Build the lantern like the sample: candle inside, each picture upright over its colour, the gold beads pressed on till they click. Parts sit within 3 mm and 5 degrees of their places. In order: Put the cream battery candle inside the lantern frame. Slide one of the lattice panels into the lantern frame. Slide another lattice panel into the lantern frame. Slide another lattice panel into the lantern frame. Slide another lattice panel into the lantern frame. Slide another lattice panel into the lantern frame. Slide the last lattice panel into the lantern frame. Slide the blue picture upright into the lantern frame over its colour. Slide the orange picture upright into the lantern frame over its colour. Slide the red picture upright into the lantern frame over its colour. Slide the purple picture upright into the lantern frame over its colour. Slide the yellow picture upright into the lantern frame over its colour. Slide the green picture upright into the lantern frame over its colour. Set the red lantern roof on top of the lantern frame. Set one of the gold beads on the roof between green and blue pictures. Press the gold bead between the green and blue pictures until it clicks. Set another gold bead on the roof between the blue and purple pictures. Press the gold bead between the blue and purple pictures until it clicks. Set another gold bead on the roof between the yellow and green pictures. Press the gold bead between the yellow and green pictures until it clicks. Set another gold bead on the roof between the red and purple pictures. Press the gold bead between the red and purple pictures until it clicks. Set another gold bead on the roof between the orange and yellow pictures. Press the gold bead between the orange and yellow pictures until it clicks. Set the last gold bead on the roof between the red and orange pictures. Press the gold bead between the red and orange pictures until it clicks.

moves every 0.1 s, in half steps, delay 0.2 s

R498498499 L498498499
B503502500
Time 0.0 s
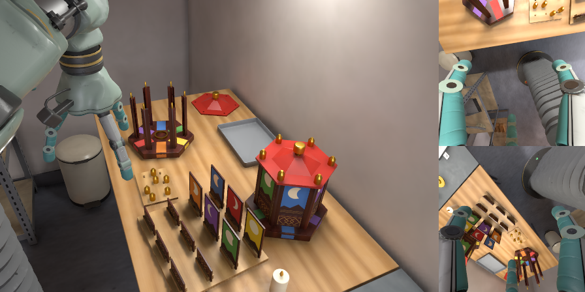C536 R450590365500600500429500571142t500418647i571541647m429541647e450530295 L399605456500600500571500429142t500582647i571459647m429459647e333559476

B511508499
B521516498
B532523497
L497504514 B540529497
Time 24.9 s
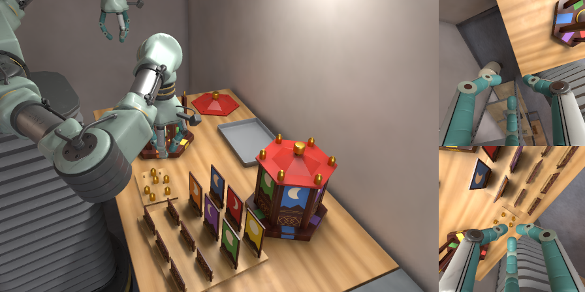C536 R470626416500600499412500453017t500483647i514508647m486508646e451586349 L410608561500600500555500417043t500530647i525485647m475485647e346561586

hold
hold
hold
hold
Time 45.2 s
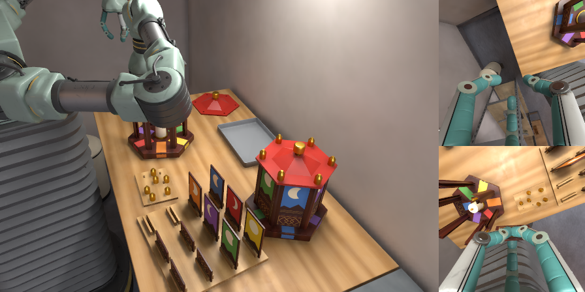C536 R450615466497600500442499419000t500493646i506502646m491506646e475577404 L410608559500600500555500417043t500530647i525485647m475485647e346561586

R431490649502540501500
R439500627502534501500t500517490i480490485m521487485
R451514593502528501500t500519488i478488483m523485482
R468526559502518501500t500517489i480489484m522486484
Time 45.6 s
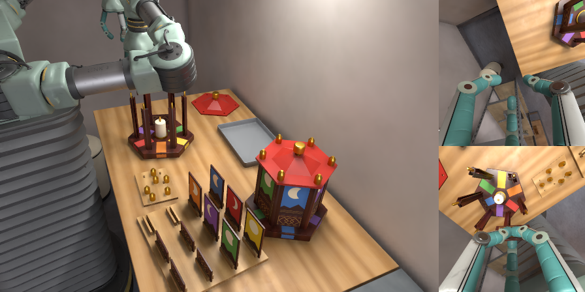C536 R441613489497600500426498432000t500493646i506502646m491506646e473576432 L410608560500600500555500417043t500530647i525485647m475485647e346561586

R483532528t500515492i483491488m519488488
R495528509
R498520499m519488487e500524506
R499512496t500515491
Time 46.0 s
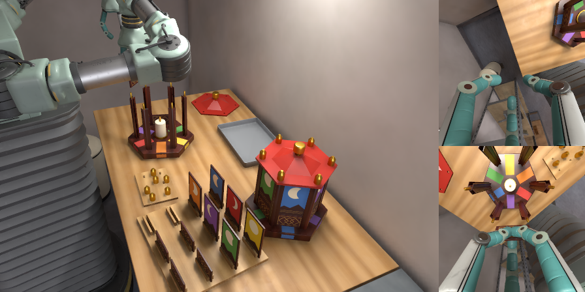C536 R436618499496600501420498440000t500493647i506502646m491506647e471580440 L410608560500600500555500417043t500530647i525485647m475485647e346561586

R499504497
hold
hold
R501500498500502500500
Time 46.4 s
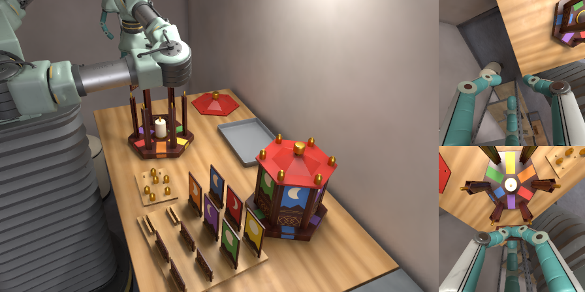C536 R436620499496600501420498440000t500493646i506502646m491506647e471582440 L410608560500600500555500417043t500530647i525485647m475485647e346561586

R503502499500504500500
R504508499
R504512501500504500500
R502522501
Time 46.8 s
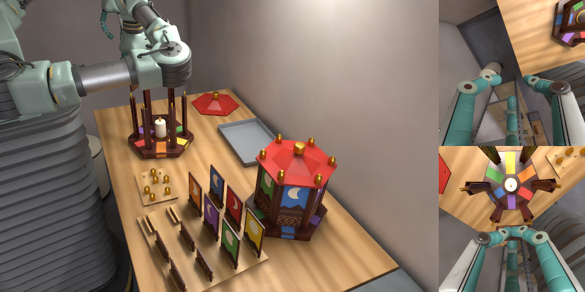C536 R437621500496600501419498442000t500493646i506502646m491506647e471582440 L410608560500600500555500417043t500530647i525485647m475485647e346561586

R501528498
R499532497
R499528497
hold
